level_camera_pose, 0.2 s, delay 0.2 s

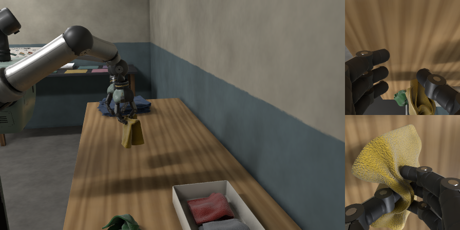R -207 439 1377, 9 100 2, -98 9 -18, 5, tips 0 -8 143, 23 6 145, 0 15 147, -23 7 145. L -295 471 1631, 9 86 -50, 99 -3 12, 34, tips 0 27 144, 23 -24 146, 0 -25 146, -23 -25 146. Base. Camera 674, 0 29 96, 100 0 0
R448610594509600502402509482005t500500500i500500500m500500500r500500500 L426618658509586450599497512034t500500500i500500500m500500500r500500500 B500500500

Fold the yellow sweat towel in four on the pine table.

R448610594509600502402509482000t500512494i500496498m500487496r500497498 L433618647506571430600499507036t500501501i500498500m500499501r500499500
